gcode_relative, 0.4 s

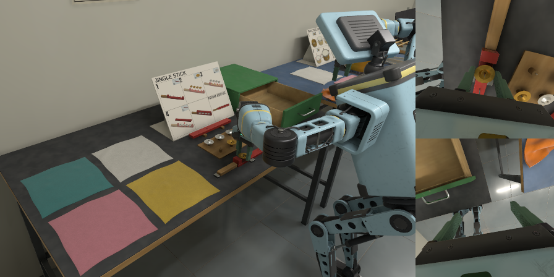R 394 -285 229, 0 0 -100, 0 -100 0, 110. L 383 429 34, 1 0 -100, 100 5 1, 42. Base. Camera -328 1261 749, 64 -57 -51, -65 -76 3

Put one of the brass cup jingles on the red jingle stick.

T2 G91 G1 X0.0 Y0.1 Z-6.9 A0.0 B0.0 C0.0 S37.6
